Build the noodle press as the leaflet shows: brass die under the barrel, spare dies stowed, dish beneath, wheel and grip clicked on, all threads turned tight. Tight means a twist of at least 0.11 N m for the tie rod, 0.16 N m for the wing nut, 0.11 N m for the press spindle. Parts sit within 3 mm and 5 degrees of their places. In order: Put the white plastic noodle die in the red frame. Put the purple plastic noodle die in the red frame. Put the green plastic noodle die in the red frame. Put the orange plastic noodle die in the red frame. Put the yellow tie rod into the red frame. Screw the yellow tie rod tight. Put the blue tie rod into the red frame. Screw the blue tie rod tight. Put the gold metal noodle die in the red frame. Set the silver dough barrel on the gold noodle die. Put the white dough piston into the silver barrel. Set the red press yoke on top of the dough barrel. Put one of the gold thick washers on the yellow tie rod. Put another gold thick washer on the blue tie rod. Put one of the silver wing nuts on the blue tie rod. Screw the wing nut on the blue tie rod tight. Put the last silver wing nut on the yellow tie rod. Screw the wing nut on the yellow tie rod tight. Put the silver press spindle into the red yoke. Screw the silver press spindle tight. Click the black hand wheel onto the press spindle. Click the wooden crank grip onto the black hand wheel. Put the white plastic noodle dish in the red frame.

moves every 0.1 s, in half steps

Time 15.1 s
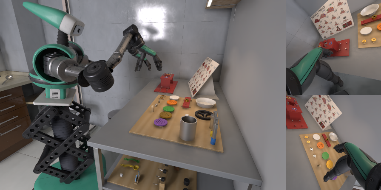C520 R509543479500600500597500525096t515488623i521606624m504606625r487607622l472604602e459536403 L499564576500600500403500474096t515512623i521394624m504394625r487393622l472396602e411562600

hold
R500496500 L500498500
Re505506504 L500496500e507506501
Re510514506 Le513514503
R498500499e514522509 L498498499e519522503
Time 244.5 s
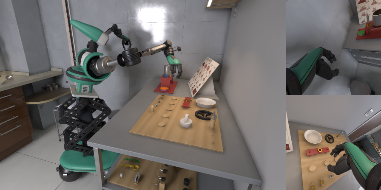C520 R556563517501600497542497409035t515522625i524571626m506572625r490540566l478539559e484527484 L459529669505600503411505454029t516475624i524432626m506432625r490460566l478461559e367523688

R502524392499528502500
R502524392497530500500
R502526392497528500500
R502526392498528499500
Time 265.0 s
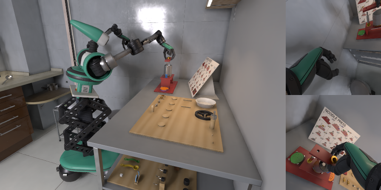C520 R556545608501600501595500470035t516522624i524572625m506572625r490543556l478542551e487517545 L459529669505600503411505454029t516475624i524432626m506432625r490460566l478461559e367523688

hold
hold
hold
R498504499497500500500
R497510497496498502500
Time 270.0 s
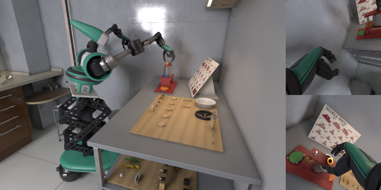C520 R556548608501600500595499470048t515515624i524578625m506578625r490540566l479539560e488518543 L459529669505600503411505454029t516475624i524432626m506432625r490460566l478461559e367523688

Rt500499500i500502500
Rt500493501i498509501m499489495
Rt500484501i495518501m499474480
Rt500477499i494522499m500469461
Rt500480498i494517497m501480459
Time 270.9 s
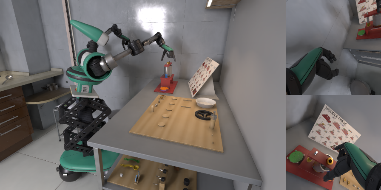C520 R556548608501600500595499470072t515488623i516605624m506544576r490540566l479539560e488518543 L459529669505600503411505454029t516475624i524432626m506432625r490460566l478461559e367523688

R500488497
R498468496500502500500
R494468479500508500500t500511502i500495502
R486492452500520500500t500516501i499489501
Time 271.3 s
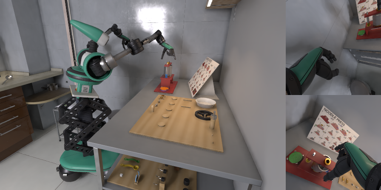C520 R555544606501600500595499467069t515490624i516604624m506544574r490540566l479539560e487516543 L459529669505600503411505454029t516475624i524432626m506432625r490460566l478461559e367523688

R482526428500530500500t500515498i500489501e513488435
R480548421500532500500t500511492i500489496e516500425
R480562421499532502500t500511485i500488488e515510426
R480568421500534503500t501509486i501487483
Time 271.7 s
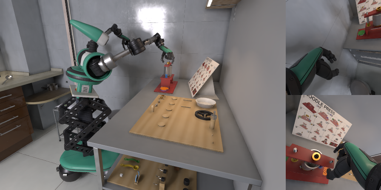C520 R552552591501600500585499448039t515511616i515586620m506544574r490540566l479539560e491516528 L459528668505600503411505454029t516475624i524432626m506432625r490460566l478461559e367523688

R480568421500534503500t501510490i501489487
R479568420499534502500t500505496i501490494
R480568418499534502500t499498501i500497499
R479568420499534502500t500499500
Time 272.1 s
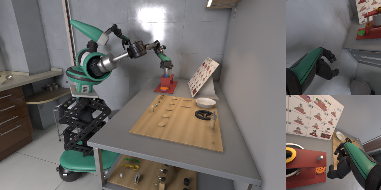C520 R547566575501600500571499429026t516517607i517573608m506544574r490540566l479539560e493520515 L459529669505600503411505454029t516475624i524432626m506432625r490460566l478461559e367523688

R479568420499534502500t500505498i500498499m500500499r500500499l500500499
R479568420499534502500t500501499i500498500m500499500r500500499l501500500
R480566421500534503500t501504499i500498500m500500501r500501500
R480566421500534503500i500498500m500500499r500501500
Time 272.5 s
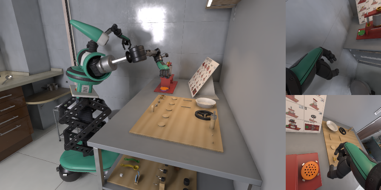C520 R543580558501600500552500414024t516519607i517572607m506543574r490540566l479539559e493526504 L459529669505600503411505454029t516475624i524432626m506432625r490460566l478461559e367523688

R479566422499532502500t501508498i501494498m500500497r500500498l500500498
R479566422499532502500t500502500i500500501m500500501r500499500l499500500
R481558426500530500500i500502501m500500502l500500501
R483552436500528500500
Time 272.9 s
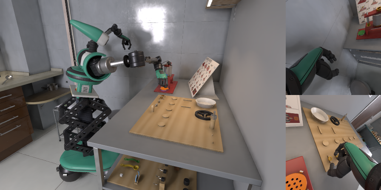C520 R539593542501600500531500405018t517524606i517570608m506543574r490540565l478539559e491533493 L459529669505600503411505454029t516475624i524432626m506432625r490460566l478461559e367523688

R488536456500520500500
R494518479
hold
hold
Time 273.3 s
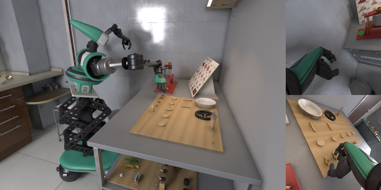C520 R537598537501600500522500403019t516523606i517571608m506544575r490540566l479539560e490535489 L459528669505600503411505454029t516475624i524432626m506432625r490460566l478461559e367523688

hold
hold
R502510501500500503500e504496508
R503522503
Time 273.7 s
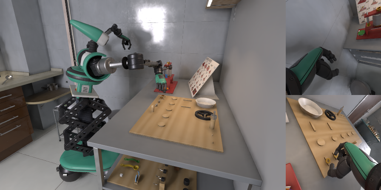C520 R537600537499600500522500403019t516523606i517571608m506544575r490540566l479539560e490535490 L459529669505600503411505454029t516475624i524432626m506432625r490460566l478461559e367523688

R505532504
R502534501
R502532501
R500528500
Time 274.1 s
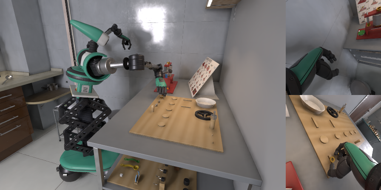C520 R538606537499600500522500403020t516523606i517571608m506544575r490540566l479539560e491537492 L459528669505600503411505454029t516475624i524432626m506432625r490460566l478461559e367523688

R500516500
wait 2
Rt501502500i500497500
Rt501505500i500495500
Ri501495500
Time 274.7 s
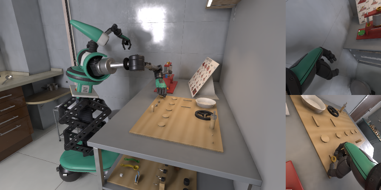C520 R538608537499600500522500403016t517525606i517568608m506544575r490540566l479539560e491538492 L459528669505600503411505454029t516475624i524432626m506432625r490460566l478461559e367523688

Ri500495500
Ri501495500
Rt500502500i500495500
Rt500503500i501495500
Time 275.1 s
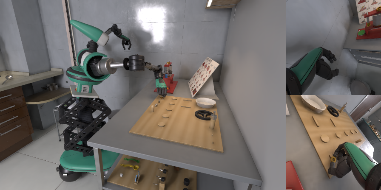C520 R538608537499600500522500403010t517528606i518563608m506544575r490540566l479539560e491538492 L459529669505600503411505454029t516475624i524432626m506432625r490460566l478461559e367523688

Rt500504500i500499500
Rt500500499i500498498m500500499l500500499
Rt500501498i500496497m500500497r500500498l500500497
Rt500500499i500497498r500500497
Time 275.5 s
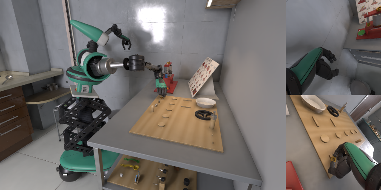C520 R538608537499600500522500403009t517529606i518562608m506544573r490540565l479539559e491538492 L459529669505600503411505454029t516475624i524432626m506432625r490460566l478461559e367523688

R500500500m500500497r500500497l501500497
Rm500500497r500501498l500501498
Rm500500497r500501498
Rl500501499
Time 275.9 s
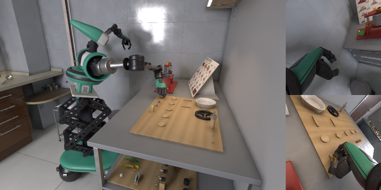C520 R538608537499600500522500403008t517530606i518562608m506544569r490540561l478540555e491538492 L459528669505600503411505454029t516475624i524432626m506432625r490460566l478461559e367523688

R500498500m500500498r500501498
R500488500
R500478500t501501500i501496499l500500499
R499468502
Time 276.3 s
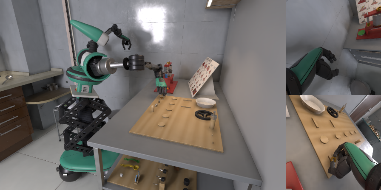C520 R538605537499600500523500403008t518530606i518560607m506544567r490541560l478540554e491537491 L459529669505600503411505454029t516475624i524432626m506432625r490460566l478461559e367523688

R499462502i500498500
R500446506500496500500t500502499
R501432514500492500500
R502422538500482500500m500500501l501500501
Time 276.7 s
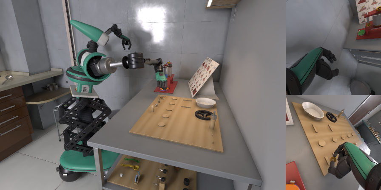C520 R538593539499600500526500404007t518530607i518560608m506544567r490541560l478540554e490534491 L459528669505600503411505454029t516475624i524432626m506432625r490460566l478461559e367523688

R504424561500470500500e504460535
R505426575500464500500e502450541
R505426578500462500500e500446547
R504426576500462500500e500456547
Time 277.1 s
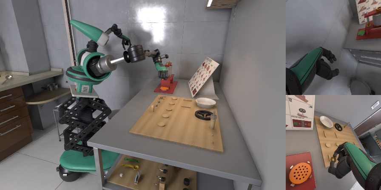C520 R539578555499600500550500413007t518530607i518561608m506544568r490541560l479540555e491525499 L459528669505600503411505454029t516475624i524432626m506432625r490460566l478461559e367523688

R505428575500462500500e498462543
R505430575500462500500
R505426578501462498500
R504428576501464498500
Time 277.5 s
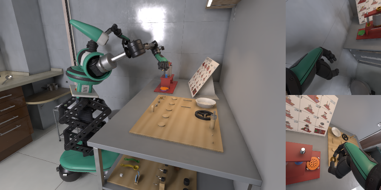C520 R541563570499600500571501430007t518530607i518561608m506544568r490541560l479540555e490517508 L459529669505600503411505454029t516475624i524432626m506432625r490460566l478461559e367523688

R504430574501464498500
R503440562501470498500
R503452549501476498500
R502472528500486500500t499502498i500497499m500500499
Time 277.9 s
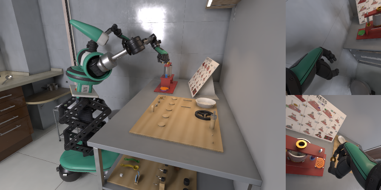C520 R541551582499600500584500445007t518530607i518561608m506544568r490541560l479540555e489513517 L459529669505600503411505454029t516475624i524432626m506432625r490460566l478461559e367523688

R501490508500494500500i500498499
hold
Rt500501499m500500501
hold
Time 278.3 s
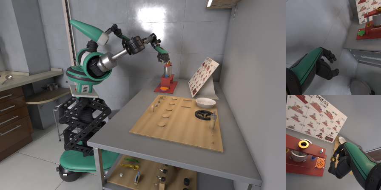C520 R541551583499600500584501446007t517531606i518561608m506544568r490541560l479540555e489513517 L459528669505600503411505454029t516475624i524432626m506432625r490460566l478461559e367523688

hold
B502498500
B509491500
B518482501
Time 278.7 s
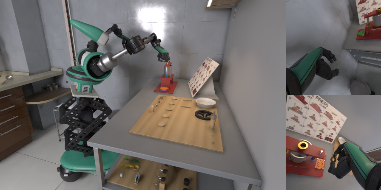C520 R543550582500600500584500446007t517530606i518561608m506544568r490541560l479540555e491513517 L461528668505600502411506454029t516475624i524432626m506432625r490460566l478461559e369523688

B525475501
B526474500
B522479500
B513487500
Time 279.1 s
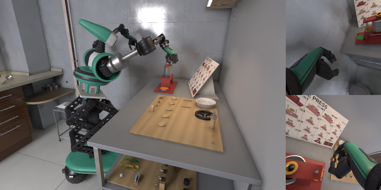C520 R559552577498600500584501446007t517530606i518561608m506544568r490541560l479540555e504513513 L477529663504600503411505454029t516475624i524432626m506432625r490460566l478461559e382523683

hold
hold
hold
hold
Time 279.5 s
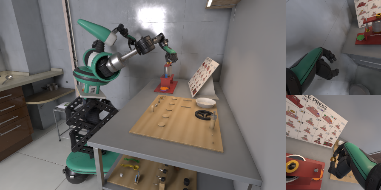C520 R557551578500600500585500447007t517530606i518561608m506544568r490541560l479540555e506513512 L475528664505600503411506454029t516475624i524432626m506432625r490460566l478461559e383523683

R506504500
hold
hold
hold
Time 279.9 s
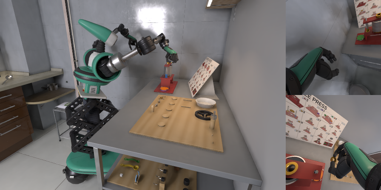C520 R558551578499600500584500446007t517530606i518561608m506544568r490541560l479540555e506513512 L475528663505600503411505454029t516475624i524432626m506432625r490460566l478461559e384523683

hold
hold
R502496523500490500500
R503490547500476500500
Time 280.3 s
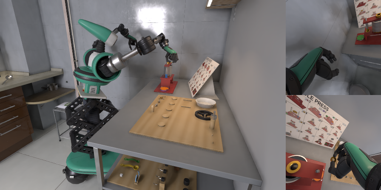C520 R558551581499600500587501451007t517530606i518561608m506544568r490541560l479540555e506513513 L476528663505600503411505454029t516475624i524432626m506432625r490460566l478461559e383523683

R503486571500464500500
R505484585501458498500
R507482595501454498500
R507482597501452498500t501502499i500498500
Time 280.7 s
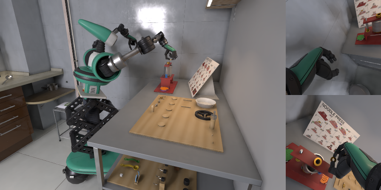C520 R560548598499600499598501479007t517530606i518561608m506544568r490541560l479540555e506513523 L475529663505600503411505454029t516475624i524432626m506432625r490460566l478461559e383523683

R507482600501450498500t501502498i500497500m500500499l500500499
R506484599501450498500t501504498i501496499m500501498
R505492593501454498500i501495498r499501498l500500498
R507506582501460498500m500501498
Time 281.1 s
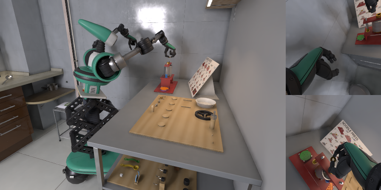C520 R561545618499600499599501512007t518531607i518560608m506544566r490542559l479540553e504515537 L475529664505600503411505454029t516475624i524432626m506432625r490460566l478461559e383523683

R505524554503474500500l500501499
R502534523503488500500t500504497
R502526504
Rt500503498i500497500
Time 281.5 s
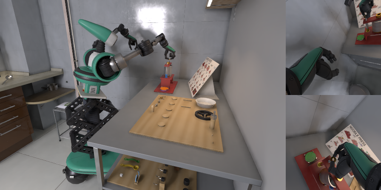C520 R562551623499600500598501521007t518531607i518560608m506545565r490542558l478541553e504518540 L476529663505600503411505454029t516475624i524432626m506432625r490460566l478461559e383523683

R498500499501500498500t500502498m500499501r500500501l501499501
Rm500499502r500499501
R500498500i501496498r500499502
Rl500500501
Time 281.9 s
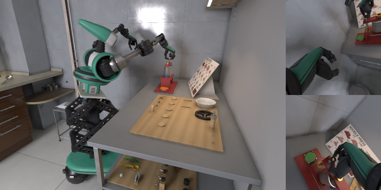C520 R561551623500600500598500521006t518531607i518561609m506544567r490541560l479540554e505518540 L475529663505600503411505454029t516475624i524432626m506432625r490460566l478461559e383523683

hold
R498500499502500501500
R498500499504500511500
R501500498506500521500
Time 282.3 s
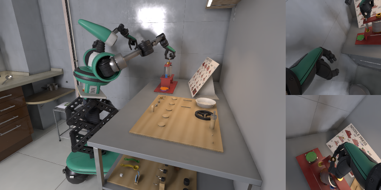C520 R561551623495600502598505521006t518531607i518561608m506544567r490541560l478540554e505519540 L475528663505600503411505454029t516475624i524432626m506432625r490460566l478461559e383523683

R501502498508500528500
R501504496508500528500
R500502497506500518500
hold
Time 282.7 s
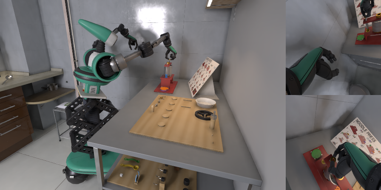C520 R561552623479598506596519521006t518531607i518561608m506544567r490541560l478540554e505521543 L476529663505600503411505454029t516475624i524432626m506432625r490460566l478461559e383523683

hold
hold
R499500502496500505500
R499502502494500508500
